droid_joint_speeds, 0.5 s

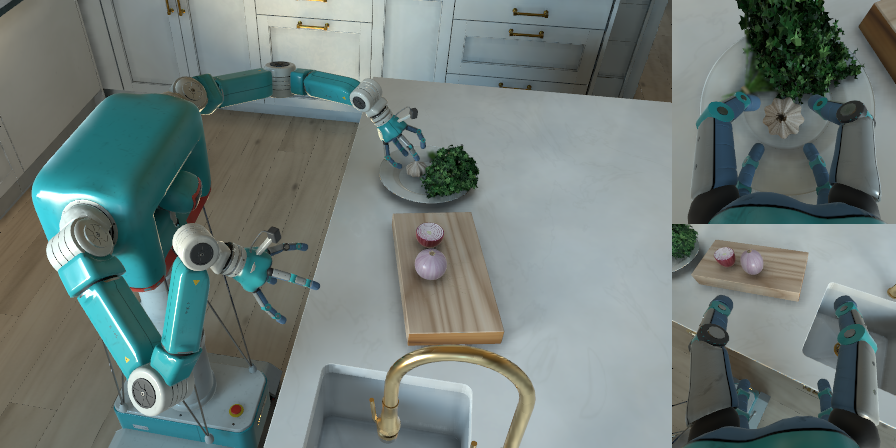R joints 42 40 6 133 58 -109 159, 462 -262 214, 69 32 -65, -12 -83 -55, 126, tips 0 -73 123, 72 0 124, 0 73 123, -73 0 123. L joints 52 65 -40 86 -114 60 -27, 636 397 71, 63 -11 -77, 40 -80 44, 73, tips 0 42 123, 42 0 123, 0 -44 123, -43 0 123. Torso joints 444. Camera 704 -1046 1105, -14 73 -67, 98 19 -1

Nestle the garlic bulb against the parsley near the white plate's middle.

[0.00, 0.00, 0.00, 0.00, 0.00, 0.00, 0.00, 0.00, 0.000, 0.000, 0.000, 0.000, 0.000, 0.000, 0.000, 0.000, 0.000, 0.000, 0.000, 0.000, 0.19, 0.24, 0.14, 0.19, 0.26, 0.32, 0.04, 0.29, 0.000, 0.015, 0.001, 0.015, 0.000, 0.000, 0.000, -0.013, 0.000, -0.016, 0.000, 0.000, 0.000]
